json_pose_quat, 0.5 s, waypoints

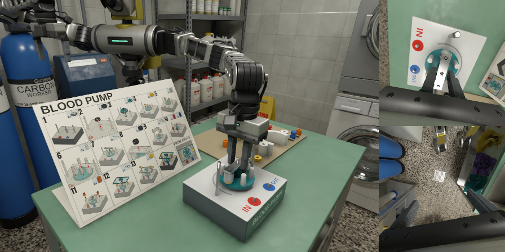R 295 -172 314, 0 0 -100, 0 100 0, 110. L 507 551 127, 0 0 -100, -43 -90 0, 26. Base. Camera 1026 580 440, -88 -26 -40, -29 96 1
{"right": {"position": [0.295, -0.172, 0.314], "rotation": [0.001, 0.000, 1.000, 0.000], "gripper": 0.110}, "left": {"position": [0.507, 0.551, 0.127], "rotation": [0.000, -0.975, 0.223, -0.001], "gripper": 0.026}, "base": [0.000, 0.000, 0.000]}

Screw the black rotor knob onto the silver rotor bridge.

{"left": {"position": [0.494, 0.543, 0.154], "rotation": [0.004, -0.974, 0.227, 0.000]}}
